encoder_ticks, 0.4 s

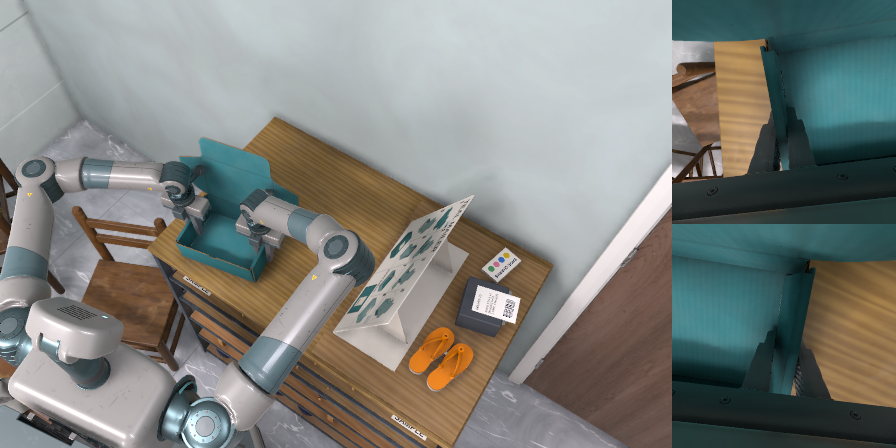R joints 108 20 -119 101 -76 64 -108, 592 -62 19, 0 3 -100, 2 -100 -3, 22. L joints 89 37 -91 106 -93 87 -110, 592 162 19, 2 -1 -100, 2 -100 1, 9. Torso joints 644. Base. Camera -111 -580 1544, 49 21 -85, 39 -92 0
3274,2276,699,3192,1181,2775,824,22,3057,2464,1010,3255,993,3039,802,9,644,0,0,2048

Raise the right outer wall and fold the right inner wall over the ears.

3277,2275,696,3191,1181,2785,823,0,3055,2465,1009,3255,992,3036,801,0,644,0,0,2048
